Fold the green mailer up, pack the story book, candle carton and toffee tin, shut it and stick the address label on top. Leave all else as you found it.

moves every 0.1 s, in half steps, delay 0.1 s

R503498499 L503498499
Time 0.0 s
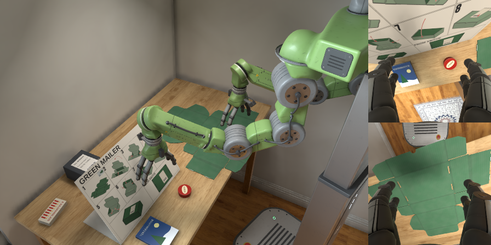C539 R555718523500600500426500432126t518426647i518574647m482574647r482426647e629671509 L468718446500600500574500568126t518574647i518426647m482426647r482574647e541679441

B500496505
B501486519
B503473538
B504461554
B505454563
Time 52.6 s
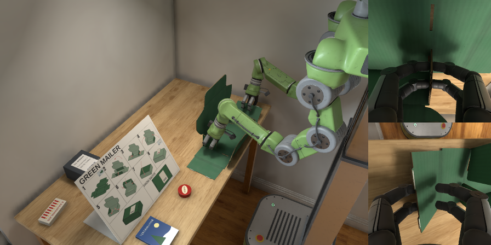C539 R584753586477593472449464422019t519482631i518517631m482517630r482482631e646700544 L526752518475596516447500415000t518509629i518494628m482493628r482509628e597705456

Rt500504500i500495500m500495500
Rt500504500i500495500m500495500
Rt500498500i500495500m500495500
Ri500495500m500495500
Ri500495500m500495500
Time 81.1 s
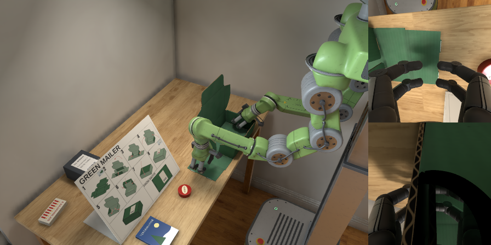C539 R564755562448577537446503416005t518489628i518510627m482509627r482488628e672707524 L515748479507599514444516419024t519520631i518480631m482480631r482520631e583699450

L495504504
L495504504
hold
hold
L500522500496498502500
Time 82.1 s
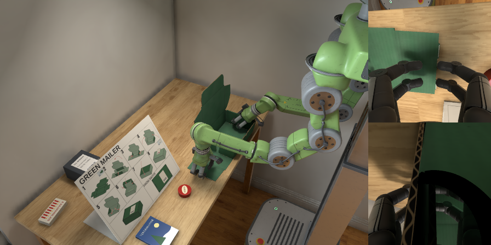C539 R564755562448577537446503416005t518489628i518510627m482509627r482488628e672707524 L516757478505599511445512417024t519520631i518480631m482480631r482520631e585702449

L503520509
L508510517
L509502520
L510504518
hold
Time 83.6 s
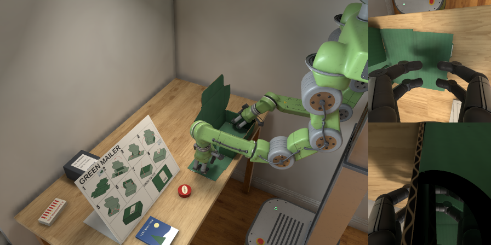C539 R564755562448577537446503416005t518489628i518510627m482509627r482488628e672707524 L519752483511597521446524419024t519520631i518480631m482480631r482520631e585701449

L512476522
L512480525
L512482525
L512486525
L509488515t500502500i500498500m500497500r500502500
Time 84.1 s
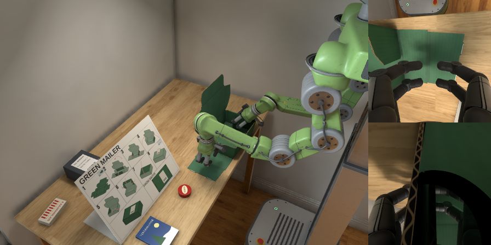C539 R564755562448577537446503416005t518489628i518510627m482509627r482488628e672707524 L523746488511597521446524419024t519520631i518480631m482480631r482520631e587700450

L488484485503502495500t500505500i500495500m500495500r500505500
L467484455507502493500m500495500
L458510447513500492500
L466546457513500492500
L481560481
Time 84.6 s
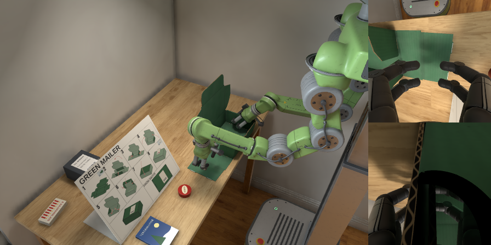C539 R564755562448577537446503416005t518489628i518510627m482509628r482488628e672707524 L518745481516595527447531421034t519525631i518475631m482475631r482524631e583698449

L496556502
L502534508500500500500
L501514506
hold
hold
L494512498487498506500t500495500i500503500m500503500r500497500
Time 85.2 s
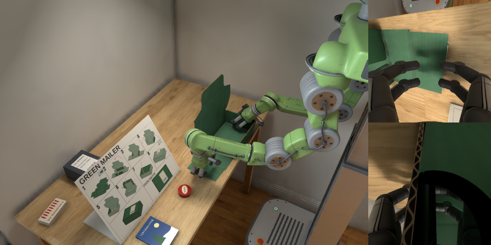C539 R564755562448577537446503416005t518489628i518510627m482509627r482488628e672707524 L518754480517594529447534422034t519525631i518475631m482475631r482525631e582701448

L490522493475498512500t500496499i500503499m500503499r500497499
L491524492470500516500t500492497i500510496m500510496r500490496
L493520493474500514500t500499500i500503500m500503500r500497500
L495524497485498509500t500497499i500507498m500507498r500493498
L497528501t500502502i500498502m500498502r500502502
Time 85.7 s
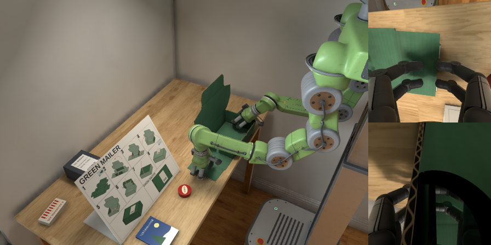C539 R564755562448577537446503416005t518489628i518510627m482509628r482488628e672707524 L516758478508599512445515418021t519518629i518482628m482482629r482518629e584702450

L503520509
L508508517
L513508520
L513510520t500501502
L511510517
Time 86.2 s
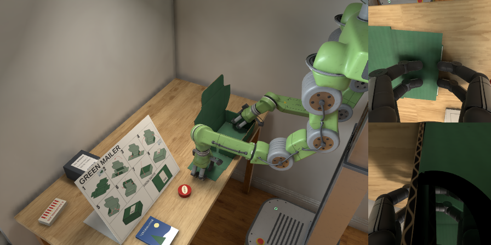C539 R564755562448577537446503416005t518489628i518510627m482509628r482488628e672707524 L516761479505599509446511417024t519520630i518480630m482480631r482523631e585703450

Lr500494499
L506504509503502495500i500501500m500501500r500496499
L506498509507502493500t500497499i500504498m500504498r500493497
L505490508510500492500t500496499i500505498m500506498r500491497
L505482508511500490500m500505498r500489496
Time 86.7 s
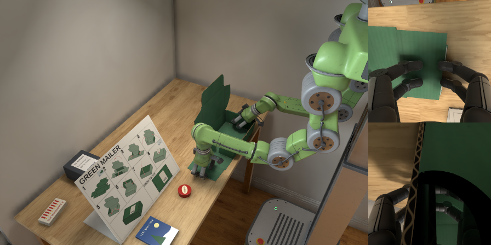C539 R564755562448577537446503416005t518489628i518510627m482509627r482488628e672707524 L517760481507599511446513417023t519520631i518481630m482481630r482529632e586703450

L505476508511502490500
L507474512513502492500
L511472517
L513472520505500496500
L516474527
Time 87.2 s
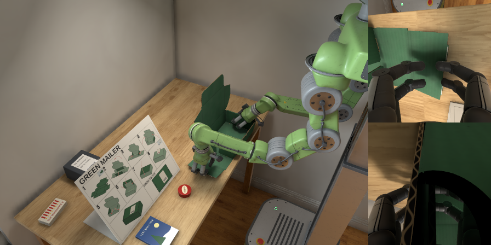C539 R564755562448577537446503416005t518489628i518510627m482509627r482488628e672707524 L518754481512597519447522419016t519517630i518485629m482486628r482531632e584701449

L518478531
L521482533
L523486534
L522492536
L518498528t500507501i500491502m500491502r500490501
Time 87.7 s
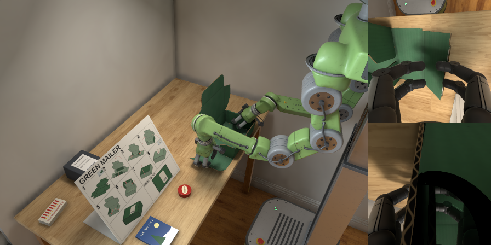C539 R564755562448577537446503416005t518489628i518510627m482509627r482488628e672707524 L521746486511598520447522418016t519517630i518485629m482486628r482532629e585700450

L496496495505504492500t500511502i500490502m500489502
L475498465509504489500t500512503r500491503
L465520451512502489500
L468544458514500490500t500501500r500501500
L484558480t500498499
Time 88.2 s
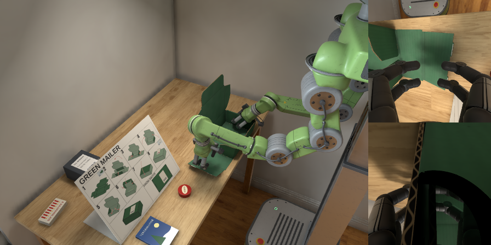C539 R564755562448577537446503416005t518489628i518510627m482509628r482488628e672707524 L519745482516596524447529420036t519528631i518476630m482476630r482522631e582698449

R506536506 L496554499504500498500t500497499
L502534508
hold
hold
hold
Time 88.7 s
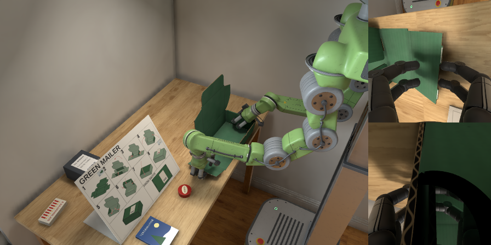C539 R564755562448577537446503416005t518489628i518510627m482509628r482488628e672707524 L517755480519594529448534422034t519525630i518475630m482475630r482525631e580701449

L497514498
L496522499t500497500i500503500m500503500r500497500
L504518512i500503499m500503499r500496499
L512502525t500495498i500507497m500507497r500492497
L512490522t500497500i500504500m500504500r500496500
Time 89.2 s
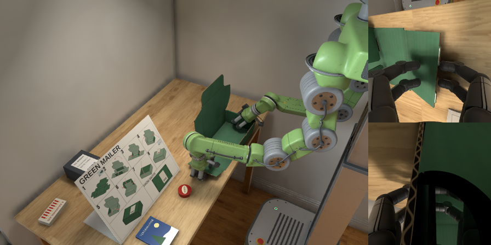C539 R564755562448577537446503416005t518489628i518510627m482509628r482488628e672707524 L517758480519594529448534422030t519523630i518477630m482477630r482523631e581702449

L506480513t500497501i500504501m500504501r500496501
L502480508506498502500i500503502m500503502r500497501
L503484509512496503500t500497501i500504501m500504501r500495501
L503492507t500496500i500505500m500505500r500501500
Lt500496500i500505500m500505500
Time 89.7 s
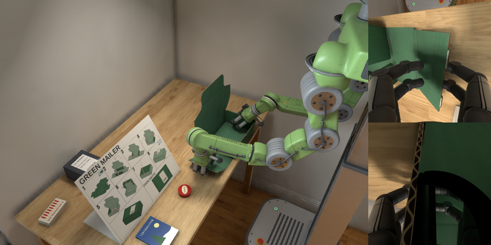C539 R564755562448577537446503416005t518489628i518510627m482509628r482488628e672707524 L520754484517593532449536422020t519519631i518483631m482483631r482517631e584703448

Lt500496499i500505500m500505500
L498502503500500500500t500501500i500505500m500505500
Li500505500m500505500
Lt500502500i500505500m500505500
Li500505500m500505500
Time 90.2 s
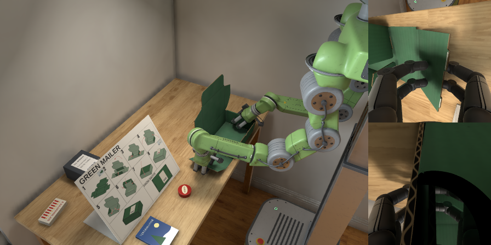C539 R564755562448577537446503416005t518489628i518510627m482509628r482488628e672707524 L520753484516593534449537422010t519517631i518490631m482490631r482519631e584703448

Lt500497499i500502499m500502499r500498499
Lt500493497i500505496m500505496r500492497
Lt500491495i500509493m500509493r500488494
Lt500491495i500512492m500510493r500488494
L497500501t500493496m500509495r500490495
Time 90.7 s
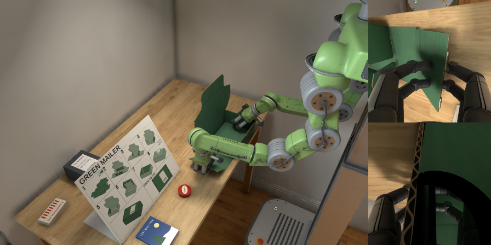C539 R564755562448577537446503416005t518489628i518510627m482509628r482488628e672707524 L520753484516593534449538422005t519514630i518493630m482495629r482516630e584703448

L499492504r500491496
L503482509
L510466518m500510494
Re520506499 L514454526495500504500e511482505
L518446535480502513500
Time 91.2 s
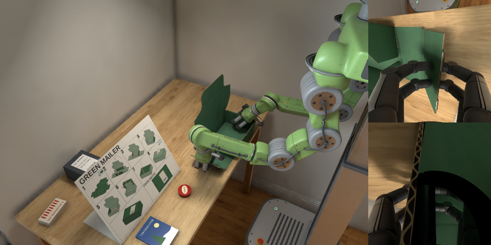C539 R564755562448577537446503416005t518489628i518510627m482510628r482488628e672707524 L521750486516593534449538422001t519512629i518495629m482496629r482513629e585702448

L523442541463502524500
L529442550454500530500
L534446558452500531500t500495499i500508495r500495498
L535456563454500530500
L537466564458500528500
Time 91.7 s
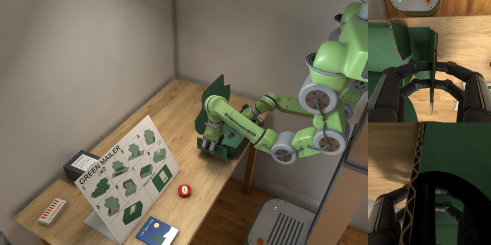C539 R564755562447577536446503416006t518489628i518511627m482510628r482488628e672707524 L528736496497600505445503416000t519512628i518497629m482497628r482512628e590696452

L535478561471500519500
L530488553483500511500
L520496539
L511500526t500497498i500506496m500507495r500496499
Re520506499 L504500512t500499500i500502499m500502499r500499500e499490504
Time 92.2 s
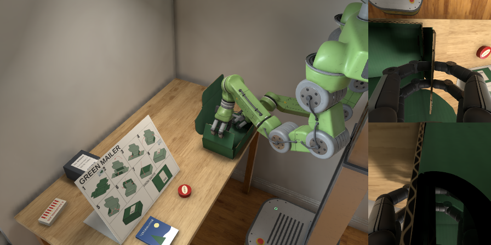C539 R564755562447577536446503416005t518489628i518511627m482510628r482488628e672707524 L536730508482597482447475419000t519511629i518497629m482497629r482512628e590691460

L498500503t500501500i500499500m500499500r500501500
Lt500501500r500501500
Lt500502500i500498500m500498500r500502500
Lt500502500i500498500m500498500r500502500
Lt500506501i500492500m500492500r500506500
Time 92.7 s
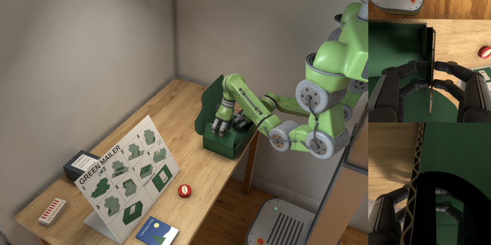C539 R564755562448577537446503416005t518489628i518511627m482510628r482488628e672707524 L536730510482597483447476419002t519513630i518495629m482495629r482514629e590690460

Lt500510501i500485501m500486501r500510501
Lt500510501m500487501r500509501
Lt500504500i500491501m500491501r500507501
Lr500505501
Lt500507500r500502501
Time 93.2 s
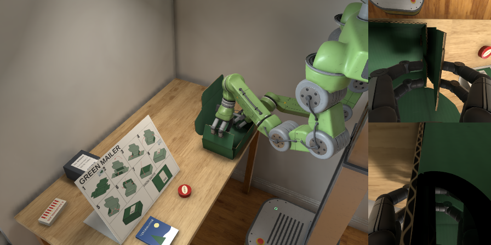C539 R564755562448577537446503416005t518489628i518511627m482510628r482488628e672707524 L536730510482597483447476419028t519525631i518481630m482481630r482525630e590690460

L491496496501500498500t500500501i500496500m500496500r500499500
L471484479512500493500t500504501i500491500m500491500r500503500
L450474456525500488500t500503499i500490500m500490500r500505500
L437478433535500482500t500504499r500506500
L434490419537500479500r500503500
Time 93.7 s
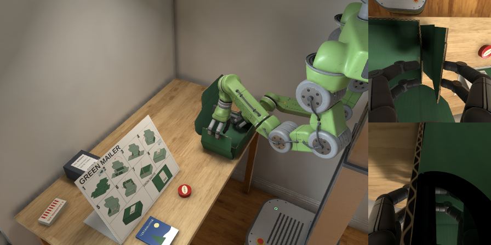C539 R564755562448577537446503416005t518489628i518511627m482510628r482488628e672707524 L532727505487599491446486417041t519529631i518473631m482473630r482529631e589690458

L435504413536500481500r500501500
L437518414534500484500r500499500
L440534416531498489500
L450552430526498493500
L469578456517498499500
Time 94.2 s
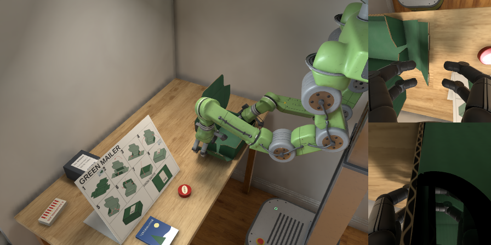C539 R564755562448577537446503416005t518489628i518511627m482510628r482488628e672707524 L516729484502597524446521418046t519531631i518469631m482469630r482531631e584693450

L490592489511498502500
L510588521506498502500
L523568541504498501500
L531528551503498502500
L538496556501498503500i500498502
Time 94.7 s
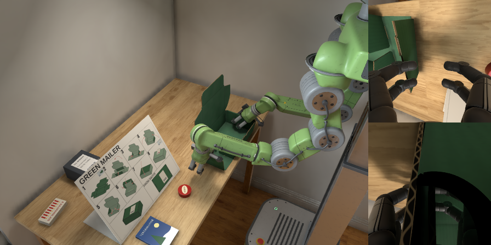C539 R564755562448577537446503416005t518489628i518511627m482510628r482488628e672707524 L514747482503593535447531421045t519531631i518471629m482469630r482531631e587702447

L539478561499498504500
L539470561499498504500i500499501
L537472560
L536476559502500501500
L534486558502500501500
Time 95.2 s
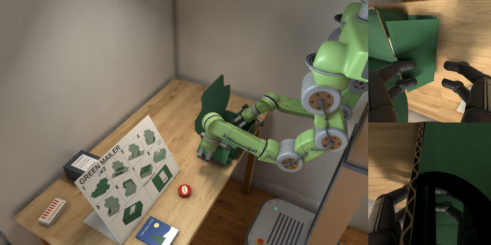C539 R564755562448577537446503416005t518489628i518511627m482510628r482488628e672707524 L524742496499593536448530420047t519531631i518469631m482469630r482531631e594703447

L533494555502498504500
L530502553504498505500
L529510547506498509500t500501501i500500501
L524520540507496514500t500499500i500504499m500504499r500496499
L520526532509494520500t500496499i500507498m500506498r500493498
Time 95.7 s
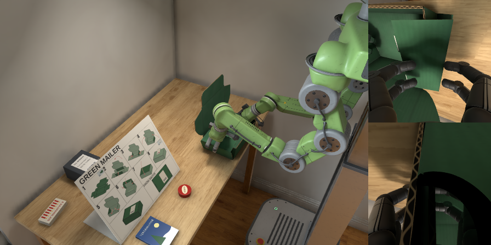C539 R564755562448577537446503416005t518489628i518511627m482510628r482488628e672707524 L533740509495592538448530420047t519532631i518469631m482469630r482531631e598704447

L512530525507492526500i500507498m500507498r500493498
L506532516504492531500t500494498i500509498m500508498r500492498
L499532504502494534500t500496499i500506499m500504500r500497500
L495532497498494537500t500496500r500498501
L493530493497494538500t500496500i500503500m500502500r500497500
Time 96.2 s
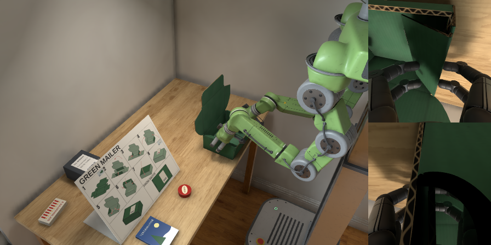C539 R564755562448577537446503416005t518489628i518511627m482510628r482488628e672707524 L535746514471587541446521418035t519527629i518477628m482478628r482523628e608707438

L493524493497496538500t500496499i500504500m500504499r500495499
L493522493494498534500t500496499i500507499m500505499r500494498
L490522493493500529500t500496500i500508499m500506499r500494499
L485520493494500520500t500496500i500510498m500505499r500494499
L484518492494500513500t500497499m500504499r500495499
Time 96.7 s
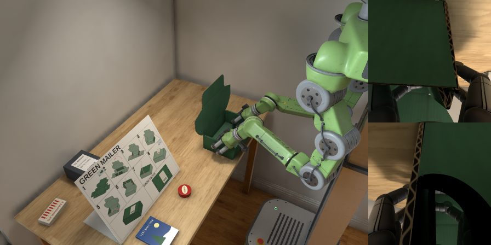C539 R564755562448577537445503416006t518489628i518511627m482510628r482488628e671708524 L534751513446575537445502416027t519521629i518478628m482483628r482518628e613707428

L484518495t500497499i500509498m500503499r500496499
L489520498t499500500i500506499m500500501r500499500
Lt500498500i500509498m500503499r500497499
Lt500498499i500509497m500504498r500497498
Lt500493498i500513496m500508497r500492497
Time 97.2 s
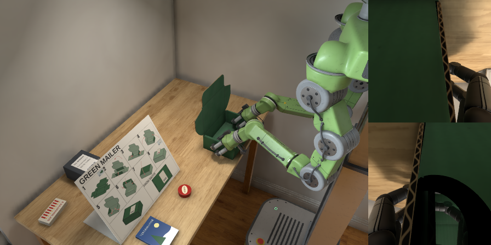C539 R564755562448577537445503416006t518489628i518511628m482510628r482488628e671708524 L532753512442573536445497416020t518518628i518482628m482486627r482514627e613707428

Lr500492498
hold
Lt500498500
Lm500507497
hold
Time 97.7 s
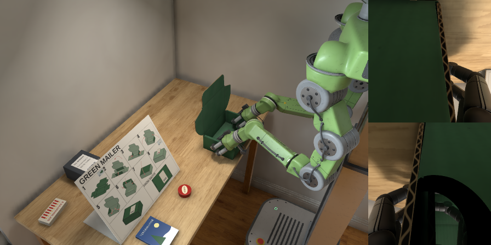C539 R564755562448577537445503416006t518489628i518511628m482510628r482488628e671708524 L532753512442574535446497416012t518513628i518485629m482488627r482512627e613707428

hold
L492514497503502499500t500497498i500512494m500509495r500490496
L492516497506502499500t500494496i500517490m500514492r500486492
L492514497t500493496i500517490m500514491r500485492
L492512497i500516490m500515491r500485491
L492510497t500493496r500484491
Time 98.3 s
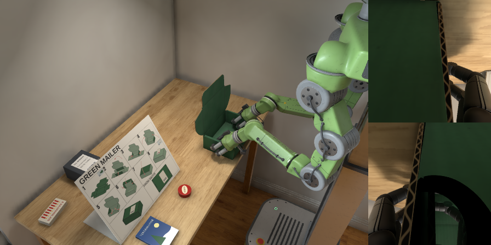C539 R564755562448577537445503416006t518489628i518511628m482510628r482488628e671708524 L532753512443574536446500416007t518512627i518489628m482490627r482512627e613707428

L494510498502504501500t500493496i500515490m500515490
Lr500484491
L494510498
hold
hold
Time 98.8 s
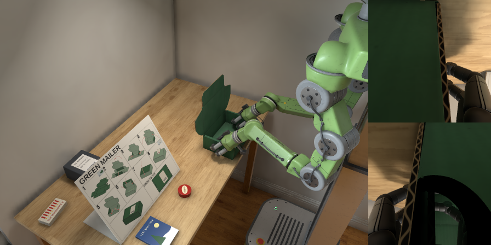C539 R564755562448577537445503416006t518489628i518511628m482510628r482488628e672708524 L532753512443574536446500416006t518511627i518490628m482490627r482511627e613707428

L494520498t500496498i500511493m500512493r500488494
L494528498501502503500t500498499i500508495m500509495r500490496
L494538498t500499499i500507495m500507496r500492497
L494546498t500499500i500506496m500505497r500494498
L495550497t500500501i500504497m500504498r500494498
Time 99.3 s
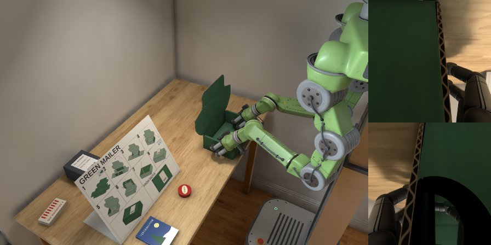C539 R564755562448577537445503416006t518489628i518511628m482510628r482488628e671708524 L532753512443574536446499416006t518512626i518490628m482490627r482512627e613707428

L495552497i500503498m500503499r500495499
L493548496
Lt501500500i500502499m500502500
R493504503500500500500 L493502503500500500500r500495498
hold
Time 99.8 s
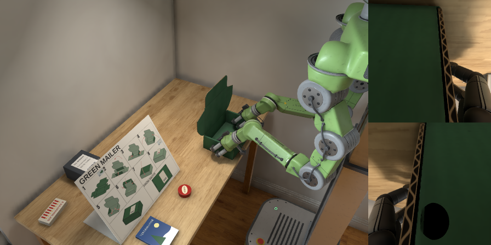C539 R564755562448577537445503416006t518489628i518511628m482510628r482488628e671708524 L533755512446576535445499416007t519513628i518491627m482491627r482513628e612708430

L490502505t500499499m500502499
hold
hold
R503502499t500504498i500495497m500494497r500508497 Lt499497498i500503498m500504497r500493496
R500500500t500505497i500493496m500493496r500508496 L501502498t500496498i500505497m500505497r500492496
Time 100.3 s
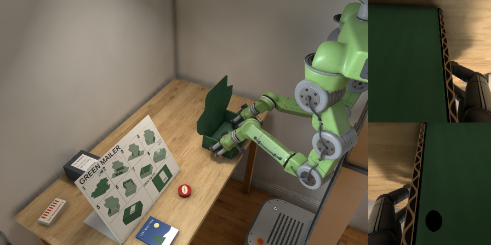C539 R563755563449578537445503416006t518489628i518511628m482510628r482488628e671708524 L532755513446576535446500416007t519514628i518491627m482491627r482513628e612708430

R500502500t500502499i500498499m500497499r500503499 Lt500499499i500502499m500502499r500497499
Rt500499500i500501500m500501500r500499500 Lt501501500i500499500m500499500r500501500
Rt500498500r500498500 Lt500502500i500498500m500498500r500502500
Rt500497500i500502500m500502500r500498500 Lt500503500i500497500m500498500r500502500
Rt500497500i500503500m500503500r500498500 Lt500503500i500497500m500497500r500502500
